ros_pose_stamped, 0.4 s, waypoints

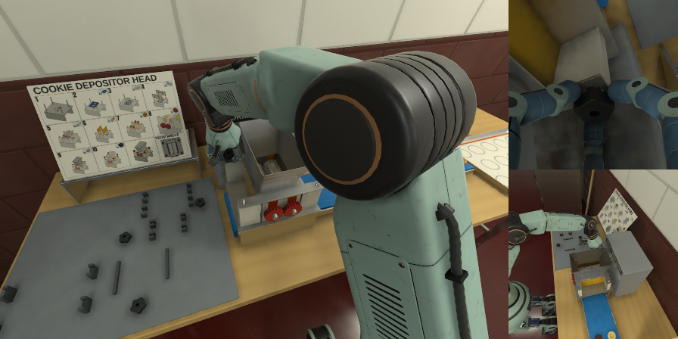R 565 115 997, 29 -12 -95, 81 56 17, 31, tips 0 -21 146, 19 12 146, -24 14 146. Base. Camera 56 186 1437, 68 -21 -70, -29 -96 0
pose: {position: {x: 0.5653, y: 0.1153, z: 0.9967}, orientation: {x: 0.470, y: 0.869, z: 0.016, w: 0.156}}
gripper: {position: 0.0314}
thumb: {thumb_x: 0.0000, thumb_y: -0.0212, thumb_z: 0.1462}
index: {index_x: 0.0192, index_y: 0.0117, index_z: 0.1461}
middle: {middle_x: -0.0237, middle_y: 0.0138, middle_z: 0.1464}
base: {forward: 0.0000, left: 0.0000, turn_left: 0.000}

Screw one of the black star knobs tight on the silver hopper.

pose: {position: {x: 0.5657, y: 0.1160, z: 0.9972}, orientation: {x: 0.500, y: 0.852, z: 0.006, w: 0.157}}
gripper: {position: 0.0140}
thumb: {thumb_x: 0.0000, thumb_y: -0.0012, thumb_z: 0.1358}
index: {index_x: -0.0049, index_y: -0.0031, index_z: 0.1315}
middle: {middle_x: 0.0023, middle_y: -0.0012, middle_z: 0.1324}
base: {forward: 0.0000, left: 0.0001, turn_left: 0.000}
